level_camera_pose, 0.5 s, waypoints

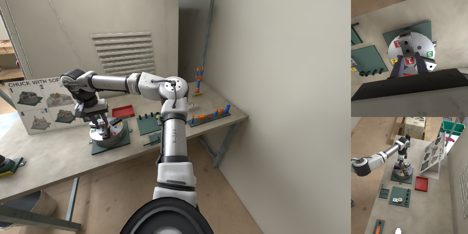R -360 408 404, -1 100 1, -93 0 -38, 30. Base. Camera 546, 0 67 74, 100 0 0
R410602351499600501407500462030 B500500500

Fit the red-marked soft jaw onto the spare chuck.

R410604351499600501407500462000
